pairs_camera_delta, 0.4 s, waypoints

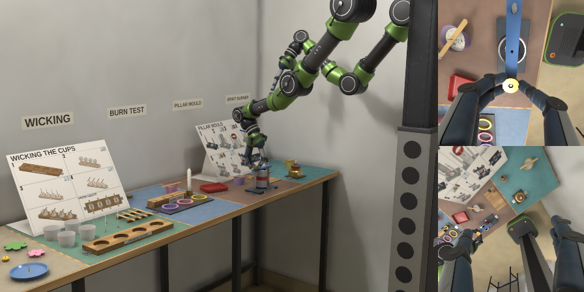R 328 -282 2435, 0 98 19, 95 -6 31, 126, tips 0 -76 146, 12 74 147, -12 74 147. L 160 87 2242, 0 98 20, 73 14 -67, 17, tips 0 19 146, 12 -15 146, -12 -16 146. Base. Camera 1426, 0 -98 -19

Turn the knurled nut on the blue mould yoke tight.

R: position x=+0 y=+0 z=+0 thumb thumb_x=+0 thumb_y=+0 thumb_z=+0 index index_x=+0 index_y=-1 index_z=+0 middle middle_x=+0 middle_y=+0 middle_z=+0 | L: position x=-2 y=+0 z=-1 rotation rx=-0.8 ry=+64.7 rz=+12.7 grip=-15 thumb thumb_x=+0 thumb_y=-13 thumb_z=-4 index index_x=+0 index_y=+8 index_z=-2 middle middle_x=+0 middle_y=+7 middle_z=-2 | base forward=+0 left=+0 turn_left=+0.0
